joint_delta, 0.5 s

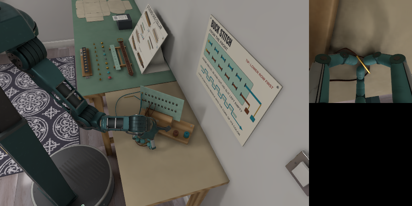R joints 77 30 88 42 -106 114, 253 -432 -1, 0 0 -100, -100 -9 0, 17, tips 0 -16 137, 14 8 136, -15 8 136. Torso joints 581. Base. Camera -194 -753 889, 56 37 -74, 59 -81 4

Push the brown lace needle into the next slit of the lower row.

R492507478495517494500t500500500i501500500m500499500
